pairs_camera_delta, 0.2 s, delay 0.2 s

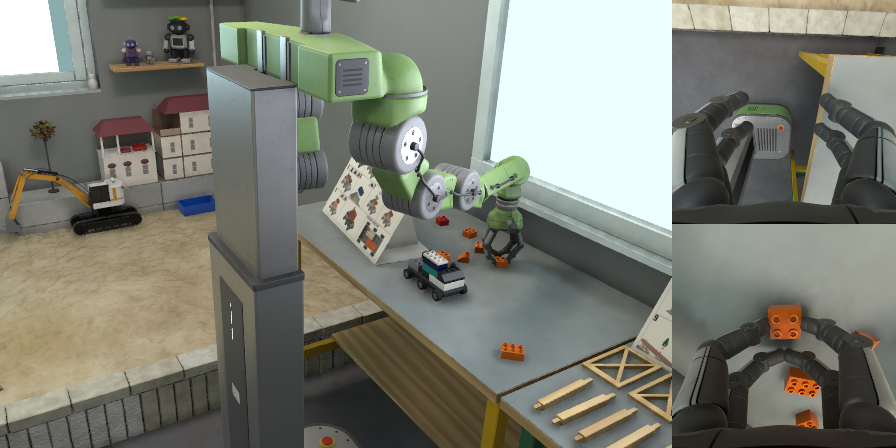R 464 92 1745, -2 92 40, -100 0 -5, 25, tips 18 -19 146, 18 22 146, -18 5 141, -18 -5 141. L -241 -66 1984, -2 92 40, 86 -19 47, 72, tips 18 44 147, 18 -44 146, -18 -43 147, -18 43 147. Base. Camera 798, 2 -92 -40

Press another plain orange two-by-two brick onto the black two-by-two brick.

R: position x=-63 y=-39 z=-38 rotation rx=+0.3 ry=-8.0 rz=-3.8 grip=-15 thumb thumb_x=+0 thumb_y=+28 thumb_z=-13 index index_x=+0 index_y=-40 index_z=-21 middle middle_x=+0 middle_y=-21 middle_z=-12 ring ring_x=+0 ring_y=+21 ring_z=-12 | L: position x=-1 y=+0 z=+0 rotation rx=+0.1 ry=+0.0 rz=-0.1 grip=-1 thumb thumb_x=+0 thumb_y=+0 thumb_z=+0 index index_x=+0 index_y=+0 index_z=+0 middle middle_x=+0 middle_y=+0 middle_z=+0 ring ring_x=+0 ring_y=+0 ring_z=+0 | base forward=+0 left=+0 turn_left=+0.0
